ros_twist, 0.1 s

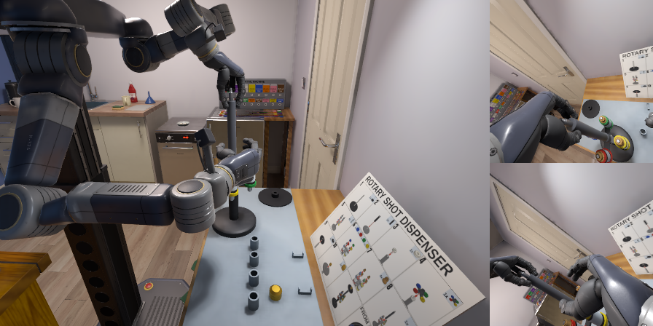R 440 -176 355, -28 96 2, 96 28 -1, 44, tips 15 17 124, 24 77 126, 6 76 125, -10 40 66, -21 39 59. L 422 -34 432, 0 0 -100, -77 -64 0, 20, tips 15 -28 125, 24 -63 126, 6 -64 126, -10 -40 66, -21 -39 60. Base. Camera 485 -734 565, -3 91 -42, 100 4 0

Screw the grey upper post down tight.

right_twist: {linear: {x: 0.000, y: 0.000, z: 0.000}, angular: {x: 0.00, y: 0.00, z: 0.00}}
right_gripper: {position: 0.044}
right_thumb: {thumb_x: 0.000, thumb_y: 0.000, thumb_z: 0.000}
right_index: {index_x: 0.000, index_y: 0.000, index_z: 0.000}
right_middle: {middle_x: 0.000, middle_y: 0.000, middle_z: 0.000}
right_ring: {ring_x: 0.000, ring_y: 0.000, ring_z: 0.000}
right_little: {little_x: 0.000, little_y: 0.000, little_z: 0.000}
left_twist: {linear: {x: 0.003, y: 0.004, z: 0.004}, angular: {x: -0.03, y: 0.00, z: -0.29}}
left_gripper: {position: 0.006}
left_thumb: {thumb_x: 0.000, thumb_y: -0.054, thumb_z: -0.014}
left_index: {index_x: -0.008, index_y: 0.019, index_z: -0.007}
left_middle: {middle_x: 0.000, middle_y: 0.019, middle_z: -0.006}
left_ring: {ring_x: 0.000, ring_y: 0.000, ring_z: -0.011}
left_little: {little_x: -0.002, little_y: 0.000, little_z: -0.011}
cmd_vel: {linear: {x: 0.000, y: 0.000}, angular: {z: 0.00}}
